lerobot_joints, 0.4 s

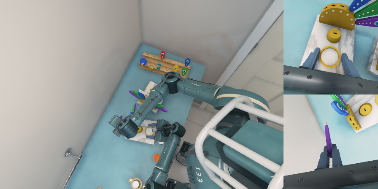R joints 62 13 -73 98 35 -102 -7, 496 -18 197, 46 -11 -88, -87 17 -47, 8. L joints 31 -5 -90 86 -10 -100 -81, 351 -86 33, 65 15 -74, 22 -97 0, 57. Torso joints 487. Base. Camera 253 124 1163, 19 -32 -93, -91 -42 -4
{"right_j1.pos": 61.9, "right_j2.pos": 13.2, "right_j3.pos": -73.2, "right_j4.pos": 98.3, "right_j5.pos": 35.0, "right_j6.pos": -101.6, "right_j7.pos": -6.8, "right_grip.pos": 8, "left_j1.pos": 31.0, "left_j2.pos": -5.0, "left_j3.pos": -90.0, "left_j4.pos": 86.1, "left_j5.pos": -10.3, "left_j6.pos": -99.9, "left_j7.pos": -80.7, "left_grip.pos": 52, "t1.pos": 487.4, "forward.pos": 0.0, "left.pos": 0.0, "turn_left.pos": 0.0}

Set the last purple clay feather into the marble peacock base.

{"right_j1.pos": 63.6, "right_j2.pos": -1.8, "right_j3.pos": -78.1, "right_j4.pos": 82.6, "right_j5.pos": 39.5, "right_j6.pos": -103.7, "right_j7.pos": -16.6, "right_grip.pos": 0, "left_j1.pos": 30.7, "left_j2.pos": -4.6, "left_j3.pos": -89.9, "left_j4.pos": 85.5, "left_j5.pos": -9.5, "left_j6.pos": -98.5, "left_j7.pos": -80.7, "left_grip.pos": 43, "t1.pos": 486.8, "forward.pos": 0.0, "left.pos": 0.0, "turn_left.pos": 0.0}
